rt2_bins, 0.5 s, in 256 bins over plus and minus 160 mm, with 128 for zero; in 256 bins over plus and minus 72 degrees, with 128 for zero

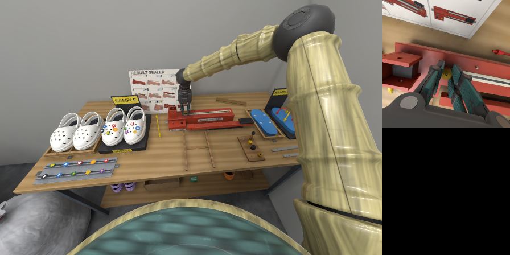R 802 94 83, 1 0 -100, 10 -100 0, 20. Base. Camera 131 6 608, 70 5 -71, 7 -100 0

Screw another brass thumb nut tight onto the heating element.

0 128 128 129 128 128 128 186 128 128 128
